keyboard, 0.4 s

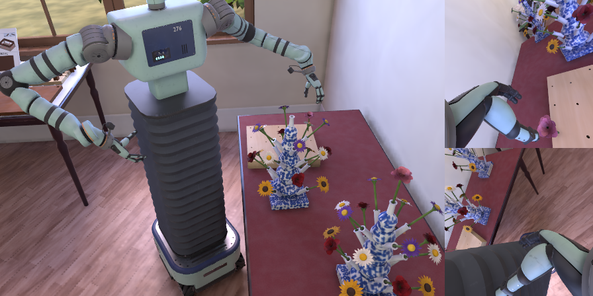R -360 780 1078, 63 22 74, 26 84 -48, 81, tips 13 -10 103, 18 89 104, 3 90 105. L 374 845 1474, -5 100 -3, -61 0 80, 62, tips 13 -2 105, 20 -76 105, 6 -76 106. Base. Camera 1781, -4 60 80, 100 6 0

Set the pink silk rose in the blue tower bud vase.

L> d2 f37 w11 i1 q1 l2
